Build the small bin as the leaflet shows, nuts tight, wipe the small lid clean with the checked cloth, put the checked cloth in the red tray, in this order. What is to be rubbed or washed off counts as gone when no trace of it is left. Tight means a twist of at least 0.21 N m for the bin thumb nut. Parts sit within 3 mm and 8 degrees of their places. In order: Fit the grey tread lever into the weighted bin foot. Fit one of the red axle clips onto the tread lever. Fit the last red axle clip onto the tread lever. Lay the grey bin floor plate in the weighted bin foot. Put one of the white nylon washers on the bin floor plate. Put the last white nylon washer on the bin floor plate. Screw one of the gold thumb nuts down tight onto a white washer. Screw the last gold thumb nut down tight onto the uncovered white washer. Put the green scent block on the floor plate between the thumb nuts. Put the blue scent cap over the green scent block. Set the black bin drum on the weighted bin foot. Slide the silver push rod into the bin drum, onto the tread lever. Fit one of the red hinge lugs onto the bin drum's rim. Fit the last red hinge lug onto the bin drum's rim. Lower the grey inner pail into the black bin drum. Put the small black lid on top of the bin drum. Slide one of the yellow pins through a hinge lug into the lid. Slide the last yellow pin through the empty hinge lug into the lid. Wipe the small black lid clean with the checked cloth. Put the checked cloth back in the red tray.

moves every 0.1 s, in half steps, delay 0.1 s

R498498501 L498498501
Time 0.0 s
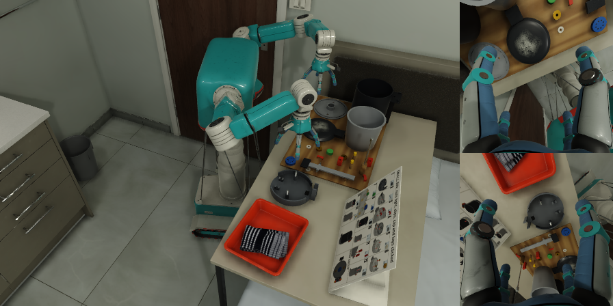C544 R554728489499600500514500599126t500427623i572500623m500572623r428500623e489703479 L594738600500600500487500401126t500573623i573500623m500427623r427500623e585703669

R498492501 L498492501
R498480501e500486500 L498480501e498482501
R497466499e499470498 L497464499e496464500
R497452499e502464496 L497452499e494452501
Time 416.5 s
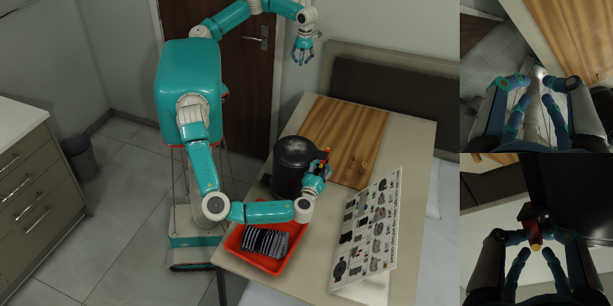C544 R576753482544498590454414521028t500480623i520500623m500521623r479500623e481747437 L578727630499600500596501474028t500521623i520500623m500480623r480500623e526675680

R480498466
R480500463
R486498472
hold
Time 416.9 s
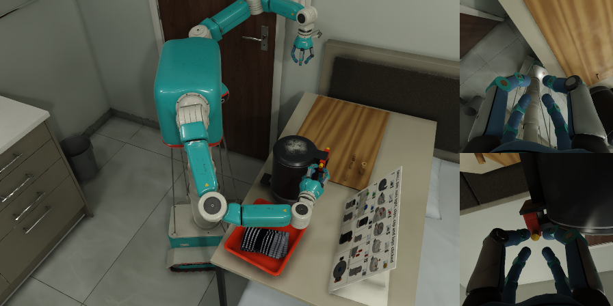C544 R573753476544498590454414521028t500480623i520500623m500521623r480500623e478746435 L578727630499600500596501474028t500521623i520500623m500480623r480500623e526675680

R498498499
hold
hold
hold
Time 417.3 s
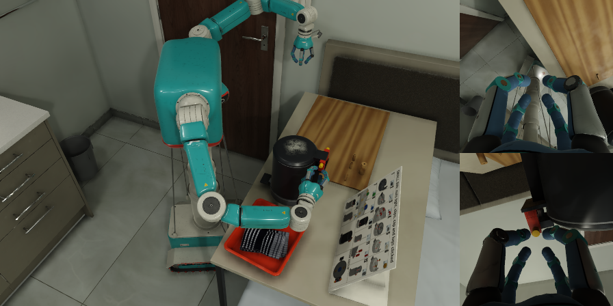C544 R572753474544498590454414521028t500480623i521500623m500521623r480500623e477745435 L578727630499600500596501474028t500521623i520500623m500480623r480500623e526675680

R486496492467498484500t500494500i506500500m500506500r494500500
R471496482433496466500t500486500i514500500m500514500r486500500
R458504472423490459500t500478500i522500500m500522500r478500500
R449518465422482461500t500479500i522500500m500521500r478500500e460444470
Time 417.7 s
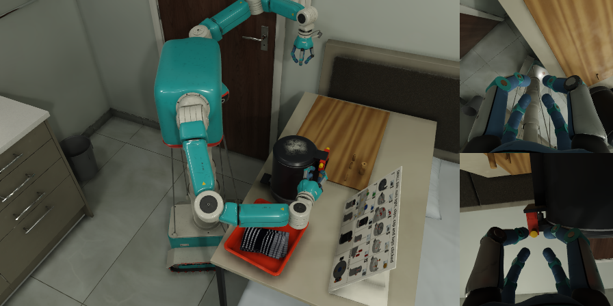C544 R570754472544515589444427540038t500474623i525500623m500525623r475500623e474739431 L578727630499600500596501474028t500521623i520500623m500480623r480500623e526675680

R442528458424474462500i515500500m500515500e456446475
R436534456426468466500e454444479
R433538453426462468500e456448483
R431540452427458471500
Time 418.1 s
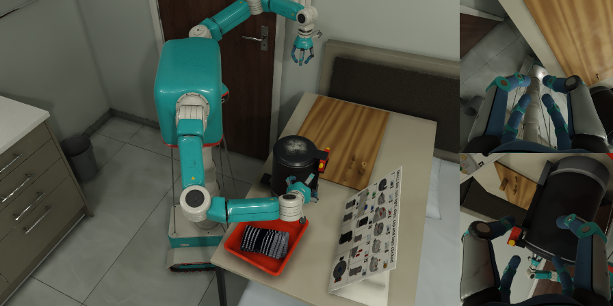C544 R557760463538552577420476555078t500454623i545500623m500545623r455500623e465727425 L578727630499600500596501474028t500521623i520500623m500480623r480500623e526675679

R431544452431452476500
R431546452433446480500
R433548453436442486500
R436548456437438491500
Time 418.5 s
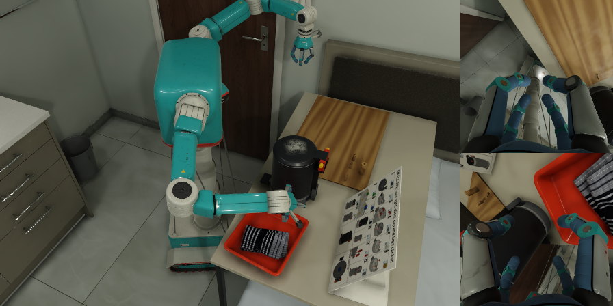C544 R542771452526581553404515524080t500453623i546500623m500546623r453500623e456716423 L578727630499600500596501474028t500521623i520500623m500480623r480500623e526675679

R441546459440434498500
R447544464443432503500
R458542472447430508500
R470536480453436513500
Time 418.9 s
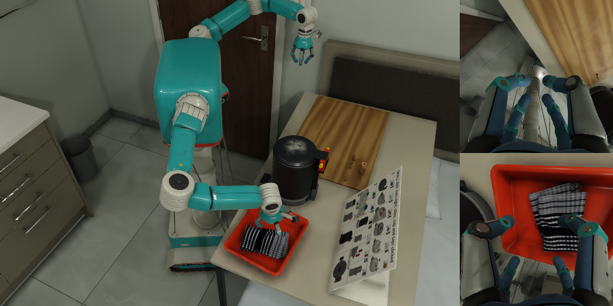C544 R528782442510597521407516468080t500453623i546500623m500546623r453500623e455707422 L578727630499600500596501474028t500521623i520500623m500480623r480500623e526675679

R484520488470460510500
hold
hold
hold
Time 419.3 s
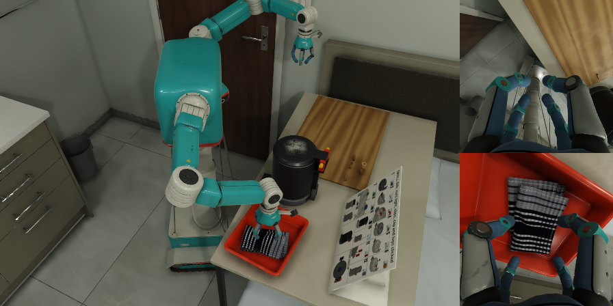C544 R524787439500600500421500438080t500453623i546500623m500546623r453500623e460704422 L578727630499600500596501474028t500521623i520500623m500480623r480500623e526675680

R494526505
R491556509
R494572505
R496570502
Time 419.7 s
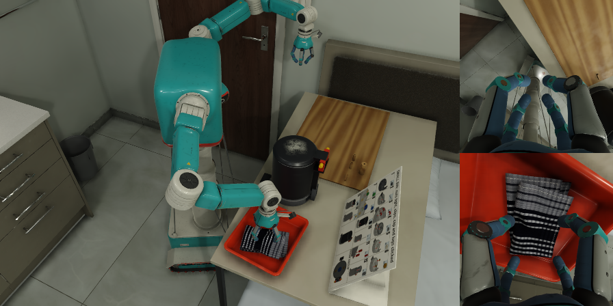C544 R523793440500600500421500439080t500453623i546500623m500546623r453500623e460709422 L578727630499600500596501474028t500521623i520500623m500480623r480500623e526675680

R498556503498500499500
R499538502
R500528500
R498522499
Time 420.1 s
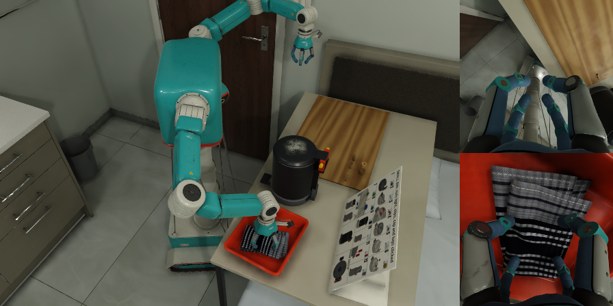C544 R523806440500600500421500439080t500453623i546500623m500546623r453500623e460720423 L578727630499600500596501474028t500521623i520500623m500480623r480500623e526675680

R497512500
hold
hold
R497508500t500505500i496500500m500495501r505500501
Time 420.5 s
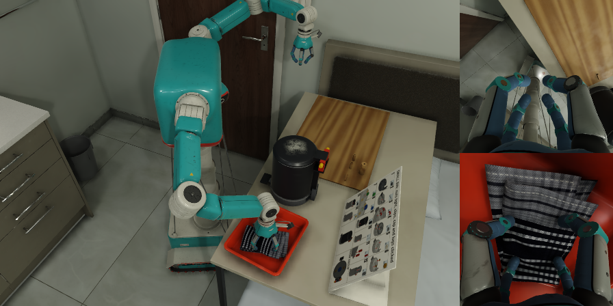C544 R523808440500600499421499438080t500453623i546500623m500547622r453500623e461722424 L578727631499600500596501474028t500521623i520500623m500480623r480500623e526675680

Ri495500500
Rt500505500
Rt500505500i495500500m500495500r505500500
Rt500505500i495500500m500495500r505500500
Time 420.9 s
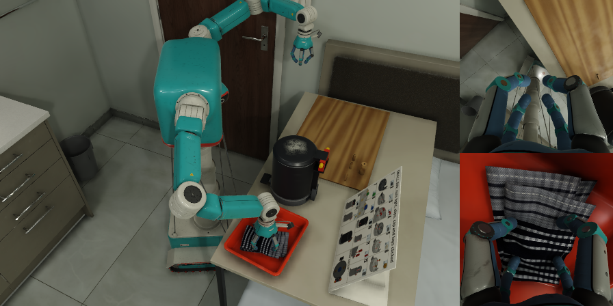C544 R523808440499600499421499438075t500457623i544500623m500546623r454500623e461722424 L578727631499600500596501474028t500521623i520500623m500480623r480500623e526675680

Rt500505500i495500500r505500500
Rt500505500i495500500m500495500r505500500
Rt500505500i495500500r505500500
Rt500505500i495500500m500495500
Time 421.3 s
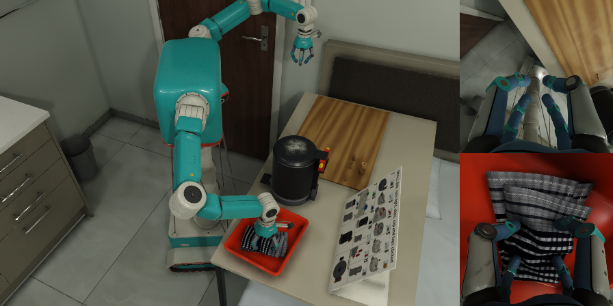C544 R523808440500600499421499438068t500463623i540500623m500544622r457500623e461722424 L578727631499600500596501474028t500521623i520500623m500480623r480500623e526675680

Rt500505500i495500500m500495501r505500500
Rt500505500m500495501
Rt500504500i496500500r505500501
Rt500504500i496500500m500495501
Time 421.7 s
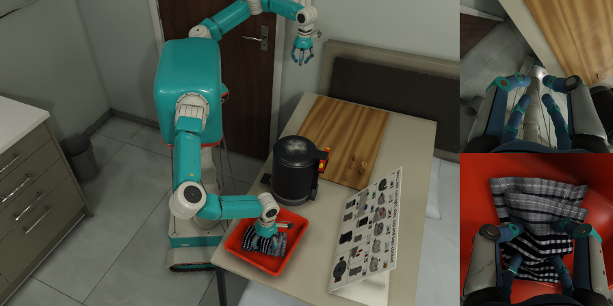C544 R523808440500600499421499438060t500468623i536500623m500542622r460500622e461722424 L578727631499600500596501474028t500521623i520500623m500480623r480500623e526675680

Rt500504501i496500501r504500501
Rt500504500i496500500r505500500
Rt500505500i496500500m500495500
Rt500506500i495500500r505500500
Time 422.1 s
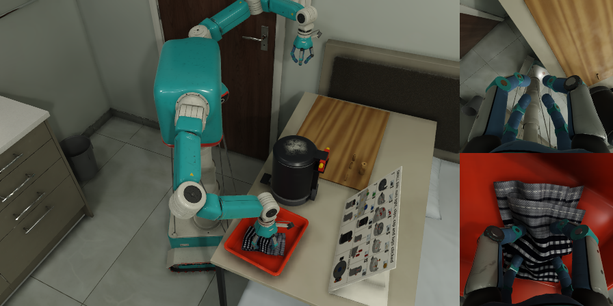C544 R523808440500600499421499438054t500473623i533500623m500540623r463500623e461722424 L578727631499600500596501474028t500521623i520500623m500480623r480500623e526675680

Rr505500500
Rt500505500i495500500m500496501
Rt500505500i495500500m500496501r504500500
Rt500505500m500499501r504500500
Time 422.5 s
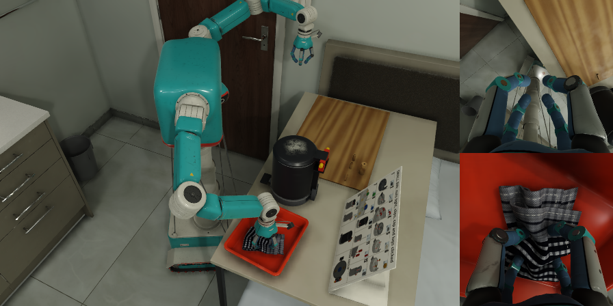C544 R523808440500600499421499438045t500479623i529500623m500537622r468500623e461722424 L578727631499600500596501474028t500521623i520500623m500480623r480500623e526675680

Rt500505500i496500500m500501500r504500500
Rt500505500i496500500r504500500
Rt500505500i496500501r504500501
Rt500505500i496500501m500501501r504500501
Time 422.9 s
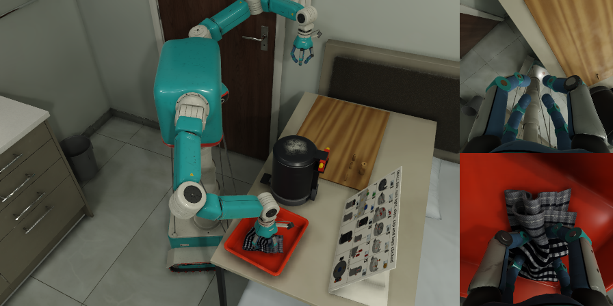C544 R523808440500600499421499438039t500485623i524500623m500538622r471500623e461722424 L578727631499600500596501474028t500521623i520500623m500480623r480500623e526675680

Rt500505500i495500500r504500500
Rt500505500i494500500r505500500
Rt500505500i494500500r505500500
Rt500506500i495500500r505500500
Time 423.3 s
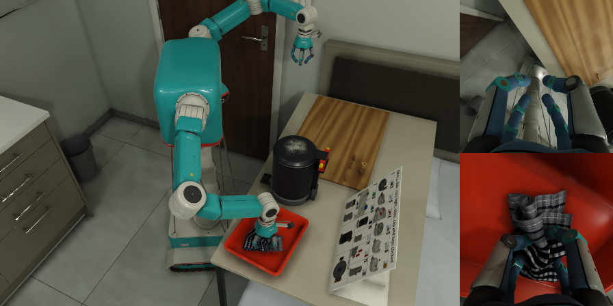C544 R523808440500600499421500438035t500490623i520500623m500538622r475500623e461722424 L578727631499600500596501474028t500521623i520500623m500480623r480500623e526675680

Rt500506500i494500500r505500500
Rt500501499i499500499r505500500
Rr506500500
Rr506500500
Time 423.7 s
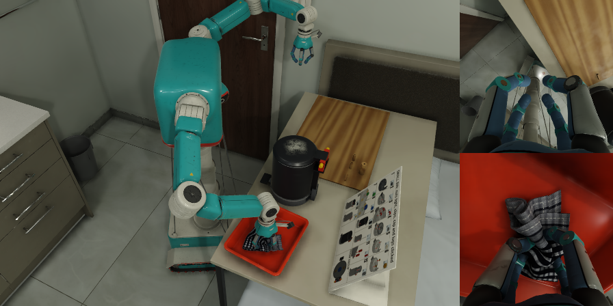C544 R523808441501600499421500438032t500494624i518500624m500539623r478500624e461722424 L578727631499600500596501474028t500521623i520500623m500480623r480500623e526675680

Rr506500499
Rt500501499i498500499m500499500r502500499
Rt500514492i480500490m500479495r520500489
Rt500525481i465500475m500462483r534500474
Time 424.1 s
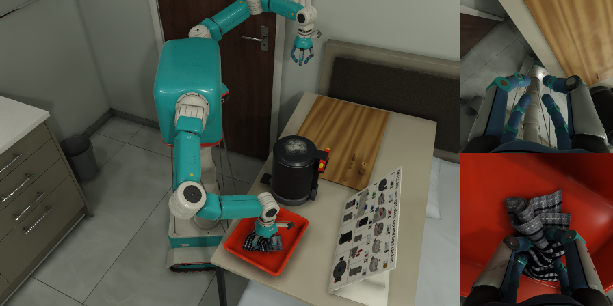C544 R523808440500600499421500438032t500493623i519500623m500538623r482500623e461722424 L578727631499600500596501474028t500521623i520500623m500480623r480500623e526675680

Rt500529473i459500463m500454473r540500463
Rt500529474m500467479r539500464
Ri462500466m500475485
Rt500528475r538500466
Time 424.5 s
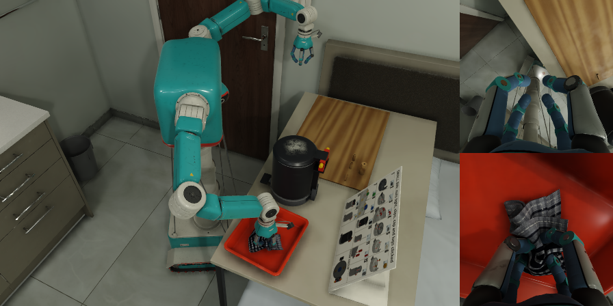C544 R523808441500600499421500438006t500497621i514500621m500516616r486500621e461722424 L578727631499600500596501474028t500521623i520500623m500480623r480500623e526675680

hold
hold
R497472498
R496438499
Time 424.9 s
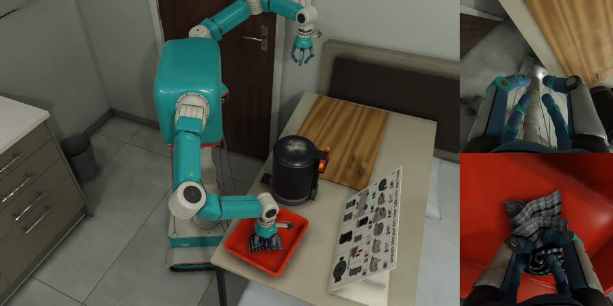C544 R523808441500600500421500438006t500496621i514500621m500516616r486500621e461722424 L578727631499600500596501474028t500521623i520500623m500480623r480500623e526675680

R498414499i462500465m500476484r538500465e494430491
R497408500
R496410499
R497422500
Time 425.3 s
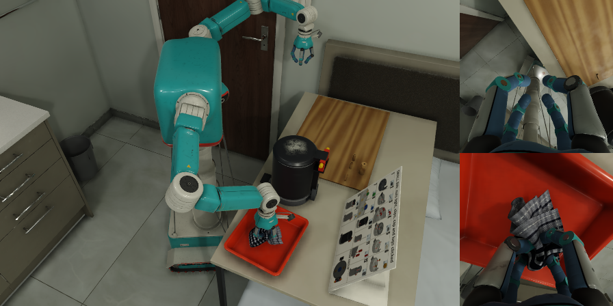C544 R523792440500600500421500439006t500497621i514500621m500516616r486500621e460708422 L578726630499600500596501474028t500521623i520500623m500480623r480500623e526675680

R499452502
R499482502
hold
hold
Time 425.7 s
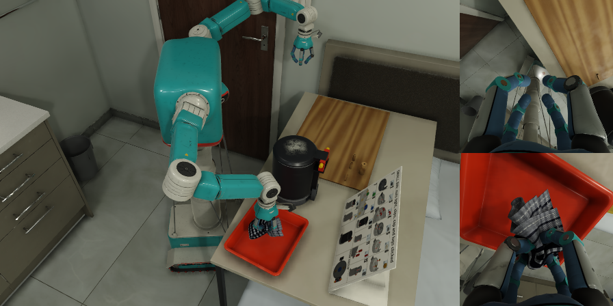C544 R523782440500600500421500439006t500496621i514500621m500516616r486500621e460697423 L578727630499600500596501474028t500521623i520500623m500480623r480500623e526675680

hold
hold
R523478502
R551456505
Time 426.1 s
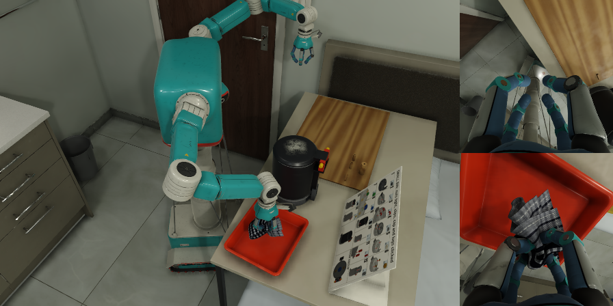C544 R523782440500600500421500439006t500496621i514500621m500516616r486500621e460697423 L578727630499600500596501474028t500521623i520500623m500480623r480500623e526675680

R568440512e544526500
R572434520e547544500
R573430529e558546503 Le500500500
R570424536e568536508
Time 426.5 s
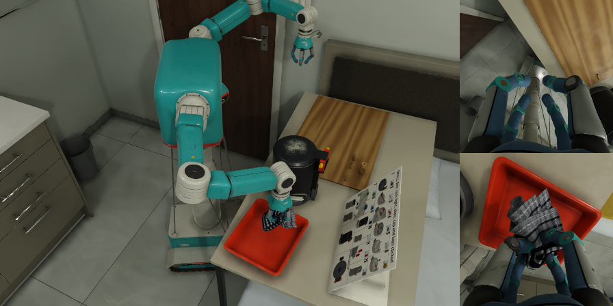C544 R536771443500600500421500439006t500496621i514500621m500516616r486500621e468702423 L578727630499600500596501474028t500521623i520500623m500480623r480500623e526676680

R565422543e571530512
R562420548e574528517
R557418551e576508521
R549420555e572480523
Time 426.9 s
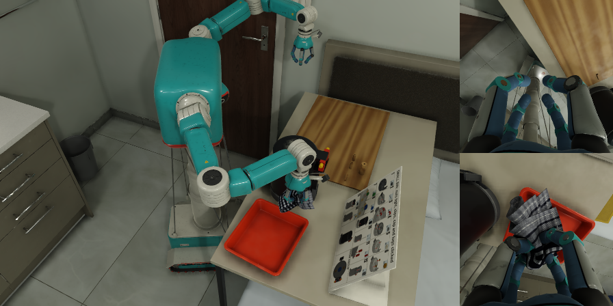C544 R551755452500600500421500439006t500496621i514500621m500516616r486500621e484709425 L578726630499600500596501474028t500521623i520500623m500480623r480500623e526675680

R544418562501498498500e571456525
R539418566e566450528 Le500508500
R532420568500498500500e561450532 Le502506501
R526420573e560446536
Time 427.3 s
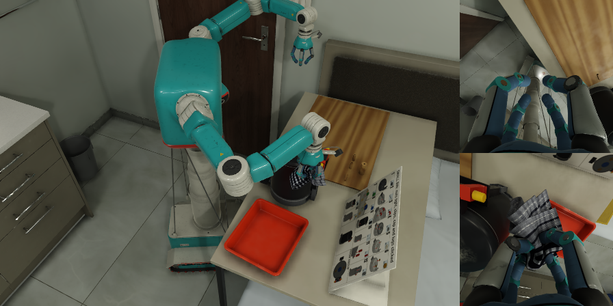C544 R561738465500600500421500438006t500496621i514500621m500516616r486500621e500702431 L578727630499600500596501474028t500521623i520500623m500480623r480500623e526676680

R515428581501496498500e550444537
R507432585e543438539 L497498500
R495442591500496500500e538440540
R482456596500494500500t500529474e534454538
